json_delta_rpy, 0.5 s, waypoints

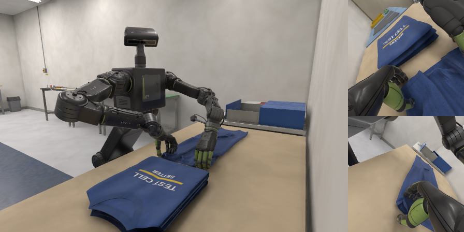R 283 -145 824, -2 11 -99, 1 99 11, 51, tips 15 14 125, 22 80 126, 4 80 126, -13 80 121, -28 82 109. L 483 -137 822, 0 9 -100, 0 100 9, 50, tips 15 -15 125, 21 -80 126, 4 -80 125, -13 -80 122, -28 -82 109. Base. Camera 814 -888 1202, -53 82 -21, 84 54 0

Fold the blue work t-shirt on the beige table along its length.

{"right": {"position": {"x": -0.2, "y": -0.4, "z": -7.3}, "rotation": {"roll": -0.5, "pitch": -0.2, "yaw": 0.0}, "thumb": {"thumb_x": 0.4, "thumb_y": 0.1, "thumb_z": 0.2}, "index": {"index_x": 0.0, "index_y": 0.1, "index_z": 0.0}, "middle": {"middle_x": 0.0, "middle_y": 0.2, "middle_z": 0.0}, "ring": {"ring_x": 0.0, "ring_y": 0.1, "ring_z": 0.0}, "little": {"little_x": 0.1, "little_y": 0.1, "little_z": 0.0}}, "left": {"position": {"x": -0.5, "y": 0.4, "z": -6.5}, "thumb": {"thumb_x": 0.1, "thumb_y": 0.1, "thumb_z": 0.5}, "index": {"index_x": 0.0, "index_y": 0.1, "index_z": 0.0}, "middle": {"middle_x": 0.4, "middle_y": -0.7, "middle_z": -0.1}, "ring": {"ring_x": 0.1, "ring_y": 0.3, "ring_z": -0.1}, "little": {"little_x": -0.2, "little_y": 0.7, "little_z": 0.4}}}
